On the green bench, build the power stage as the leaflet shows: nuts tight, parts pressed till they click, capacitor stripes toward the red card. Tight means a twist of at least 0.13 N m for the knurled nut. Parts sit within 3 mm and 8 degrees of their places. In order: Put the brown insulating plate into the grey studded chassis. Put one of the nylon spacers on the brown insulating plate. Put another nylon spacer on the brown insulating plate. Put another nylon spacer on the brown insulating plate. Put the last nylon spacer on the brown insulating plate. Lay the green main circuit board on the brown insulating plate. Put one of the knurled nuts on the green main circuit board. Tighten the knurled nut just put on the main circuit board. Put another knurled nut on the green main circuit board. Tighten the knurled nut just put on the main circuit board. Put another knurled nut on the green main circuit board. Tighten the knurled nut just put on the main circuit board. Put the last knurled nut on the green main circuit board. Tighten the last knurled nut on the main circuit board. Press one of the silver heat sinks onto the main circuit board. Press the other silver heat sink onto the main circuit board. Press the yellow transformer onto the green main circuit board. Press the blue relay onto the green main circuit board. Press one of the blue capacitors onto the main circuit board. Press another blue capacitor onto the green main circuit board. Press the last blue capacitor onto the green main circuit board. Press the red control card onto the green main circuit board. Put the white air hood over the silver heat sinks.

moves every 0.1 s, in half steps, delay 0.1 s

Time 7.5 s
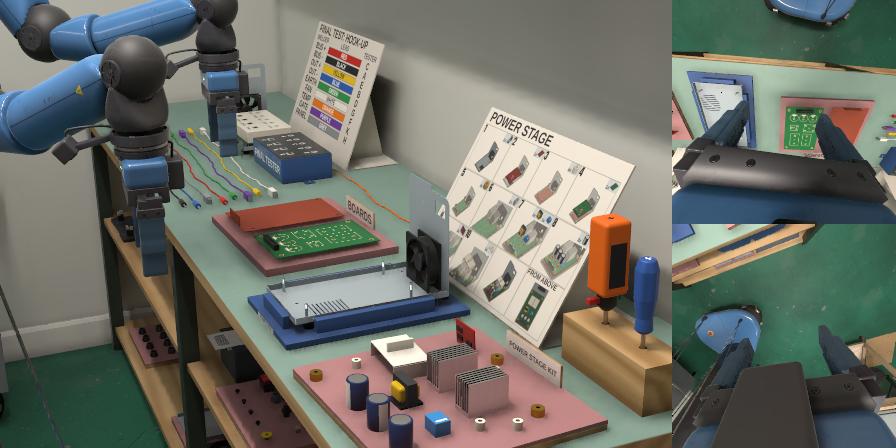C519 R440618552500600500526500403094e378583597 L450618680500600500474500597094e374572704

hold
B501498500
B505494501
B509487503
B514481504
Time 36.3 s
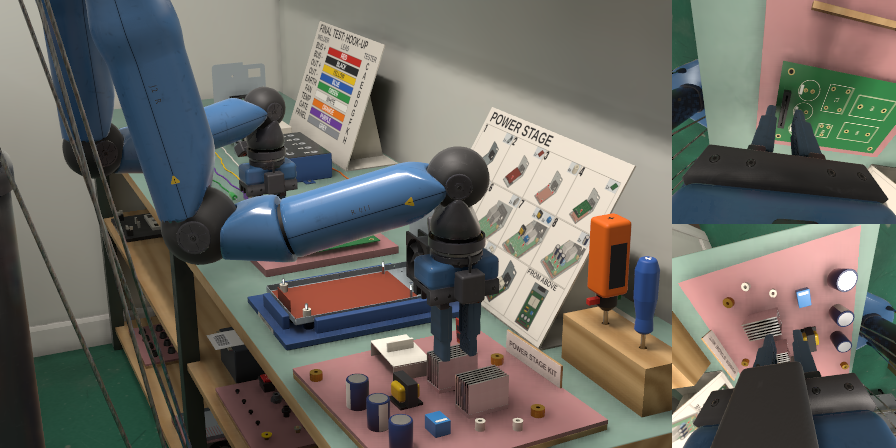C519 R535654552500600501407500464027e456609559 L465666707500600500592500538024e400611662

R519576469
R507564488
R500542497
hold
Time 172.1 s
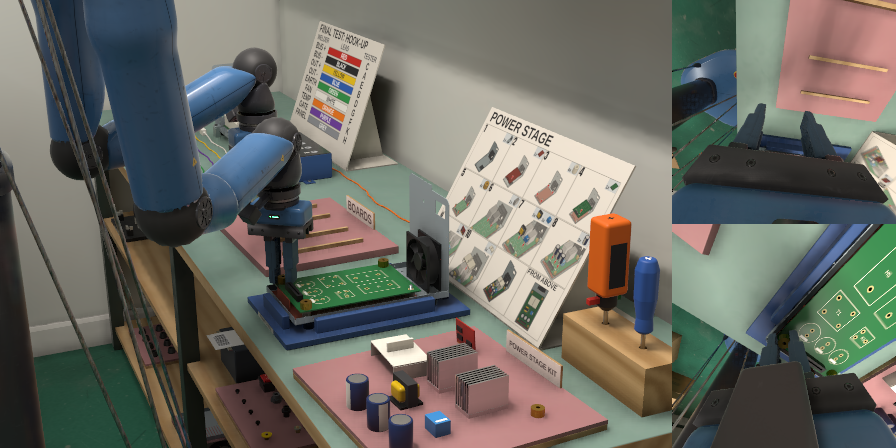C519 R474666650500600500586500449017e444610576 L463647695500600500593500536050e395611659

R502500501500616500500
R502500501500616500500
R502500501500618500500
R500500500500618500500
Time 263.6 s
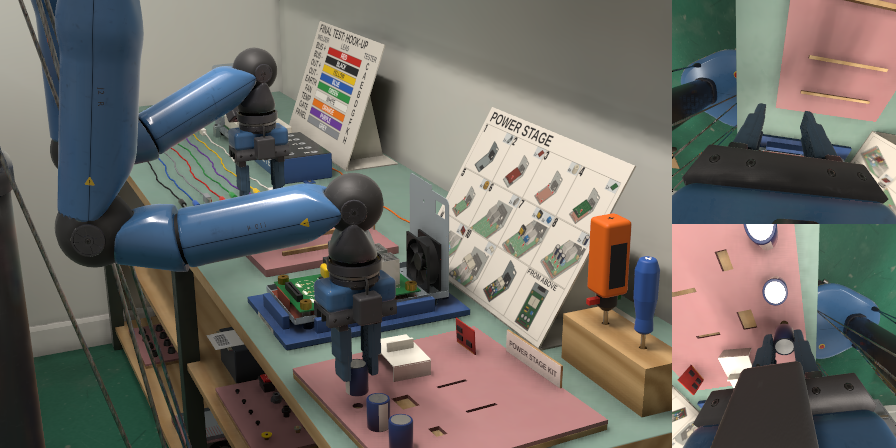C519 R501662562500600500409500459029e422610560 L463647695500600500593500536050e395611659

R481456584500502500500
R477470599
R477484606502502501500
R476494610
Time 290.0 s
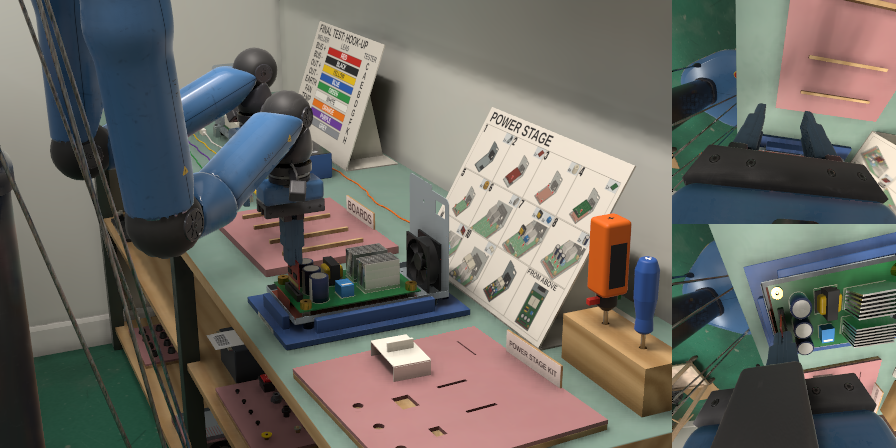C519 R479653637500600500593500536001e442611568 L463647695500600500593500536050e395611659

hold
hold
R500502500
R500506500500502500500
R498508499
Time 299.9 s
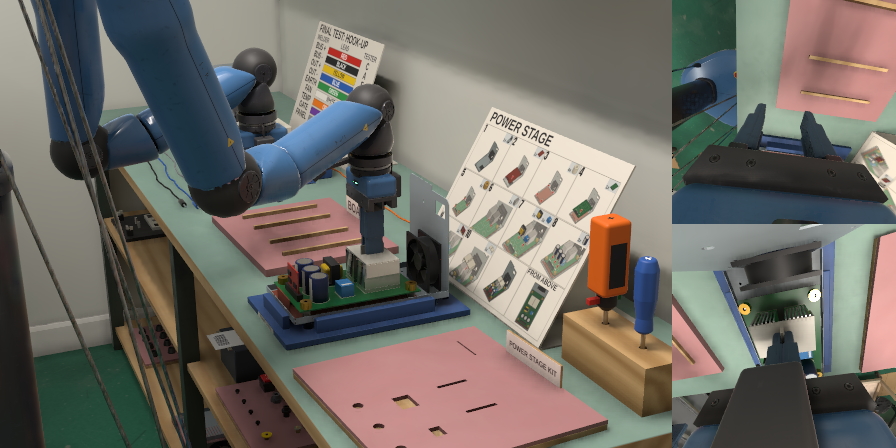C519 R510654649500600500535500406011e460604588 L463647695500600500593500536050e395611659

hold
hold
R498490499
R498474499
R499462494
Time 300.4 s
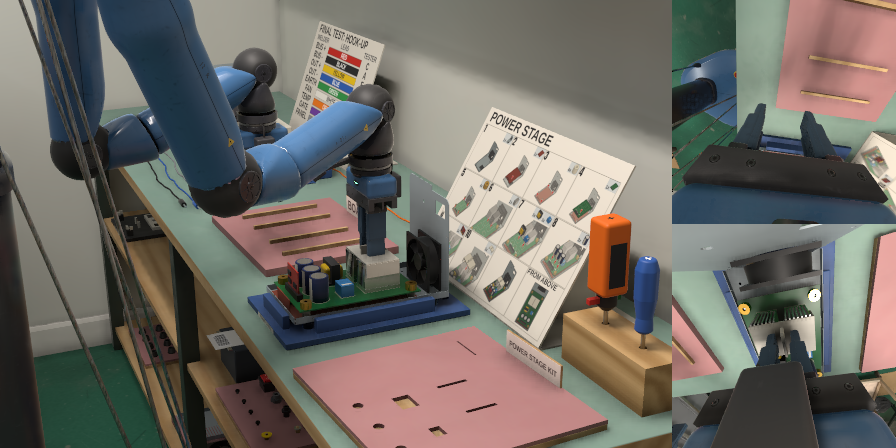C519 R510653649500600500535500406020e460604588 L463647695500600500593500536050e395611659

R499456482
R497464455
R494480422
R493494401500500500530
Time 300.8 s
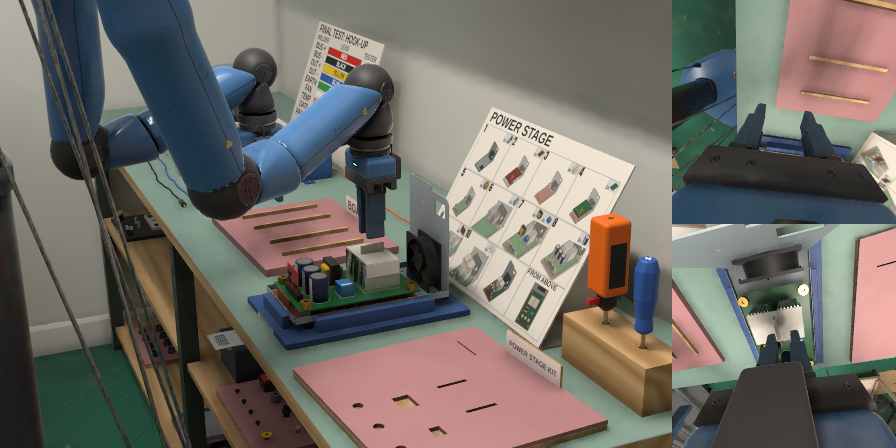C519 R510645644500600500535500406020e459605585 L463647695500600500593500536050e395611659

R493500391
R494502390
R493500391
R493502391
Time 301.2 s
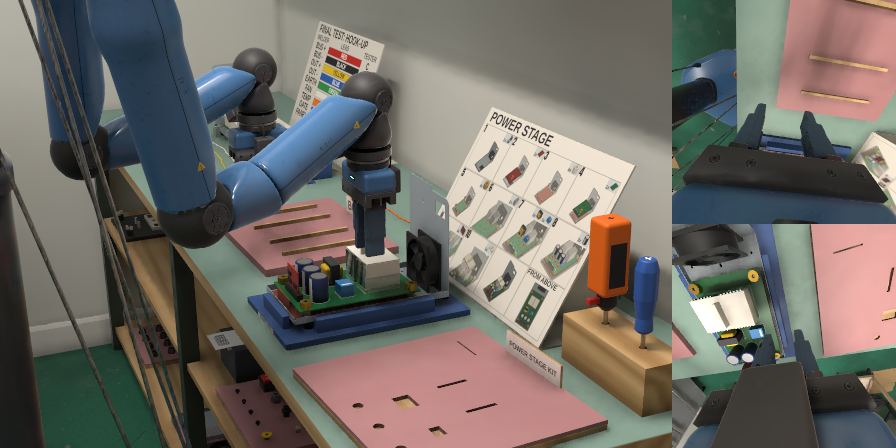C519 R508644618500600501535501406044e448610568 L463647695500600500593500536050e395611659

R493504391
R493504394
R493502401
R493506417
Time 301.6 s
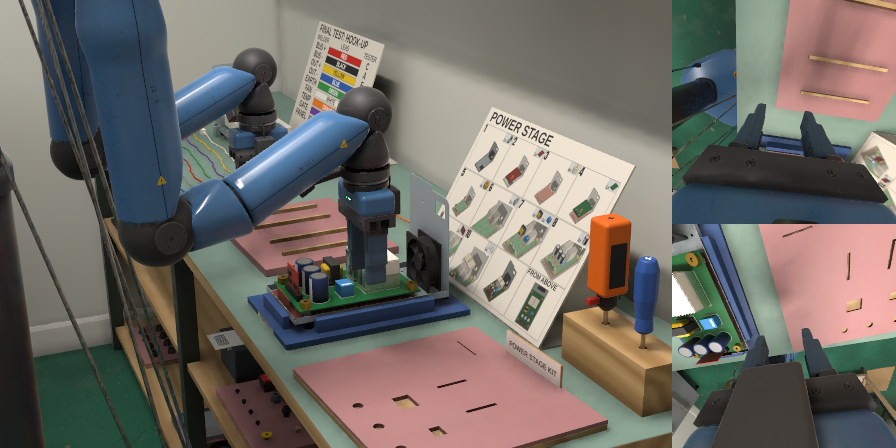C519 R506645595500600501535501406050e437611560 L463647695500600500593500536050e395611659

R495512441
R498514466
R501508486
hold
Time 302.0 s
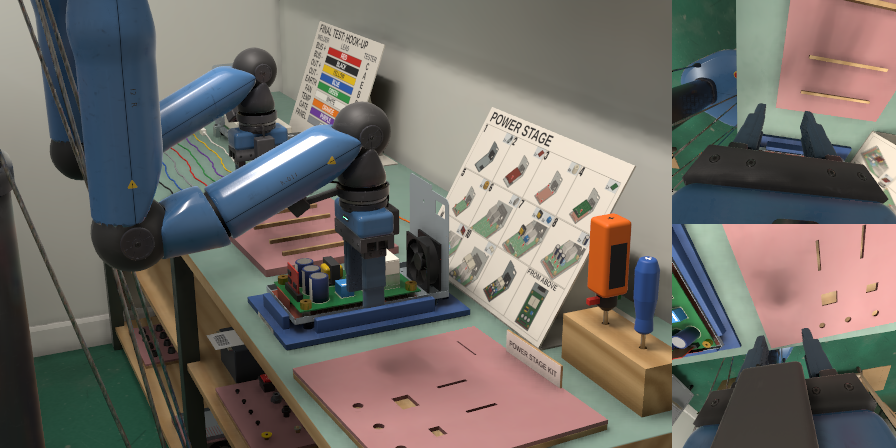C519 R505647584500600501535501406050e433611559 L463647695500600500593500536050e395611659

hold
hold
hold
hold
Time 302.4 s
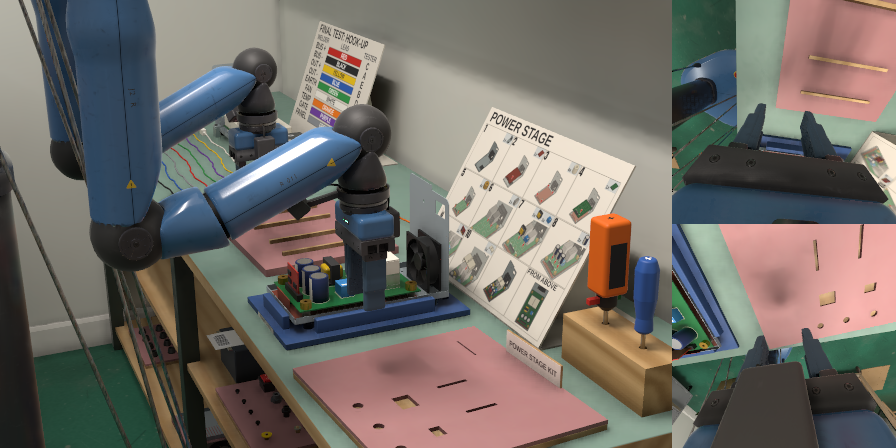C519 R505647583500600500535500406050e433611559 L463647695500600500593500536050e395611659

hold
hold
hold
hold
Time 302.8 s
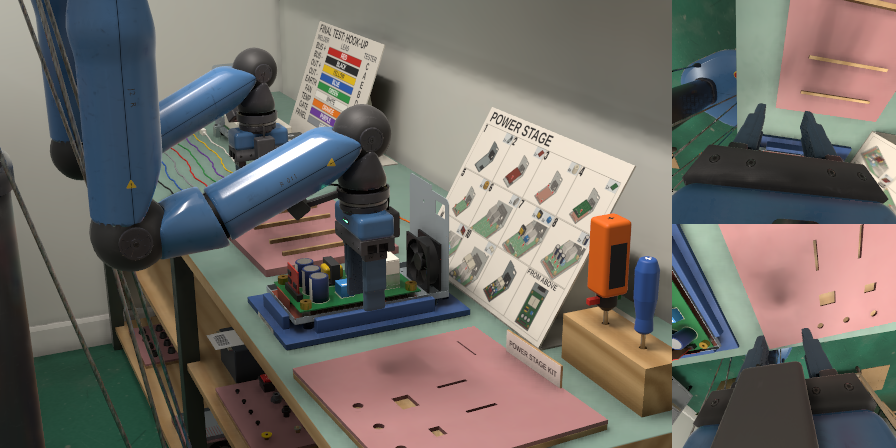C519 R505647583500600500535500406050e433611559 L463647695500600500593500536050e395611659

done
